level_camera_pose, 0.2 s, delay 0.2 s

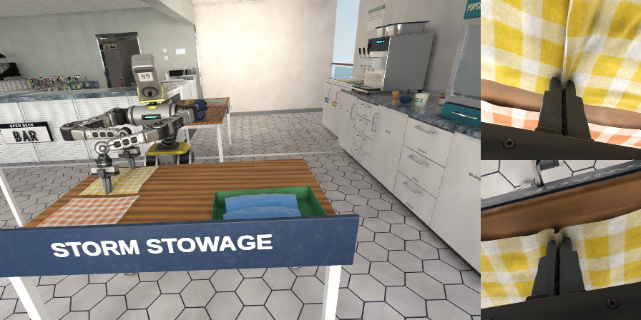R -663 564 1363, 0 100 0, 100 0 -2, 2. L -673 562 1085, 0 98 -21, 100 0 -2, 2. Base. Camera 1377, -2 38 93, 100 6 0
R334641591500600500600500498002 L332641521500598479600500498002 B500500500

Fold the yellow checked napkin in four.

R334634591500600500600500499000 L332634521500598479600500498000
